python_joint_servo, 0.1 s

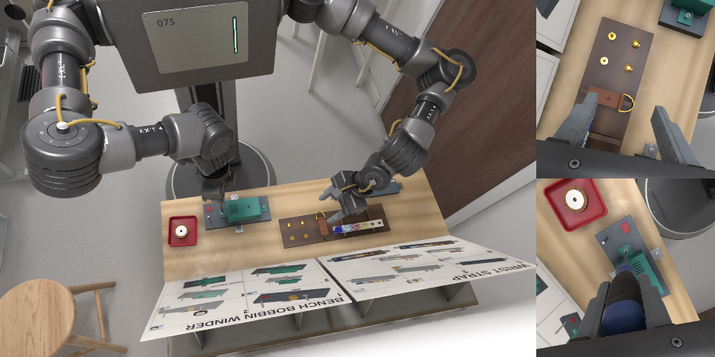R joints 102 0 -110 118 -67 2 135, 383 -25 170, 0 0 -100, -94 34 0, 29. L joints 67 55 -82 108 -64 0 -130, 460 266 93, 2 -42 -91, -100 -3 -1, 60. Torso joints 772. Base. Camera 753 -26 1002, -41 15 -90, 24 97 5
right.servo_j([1.781, 0.004, -1.923, 2.052, -1.166, 0.027, 2.363])
right.gripper.move(0.029)
left.servo_j([1.165, 0.958, -1.428, 1.886, -1.113, -0.008, -2.270])
left.gripper.move(0.060)
torso.move(0.772)
base.move(0.000, 0.000, 0.000)

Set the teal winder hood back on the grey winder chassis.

right.servo_j([1.777, 0.003, -1.926, 2.050, -1.165, 0.024, 2.361])
right.gripper.move(0.001)
left.servo_j([1.166, 0.957, -1.427, 1.885, -1.113, -0.007, -2.270])
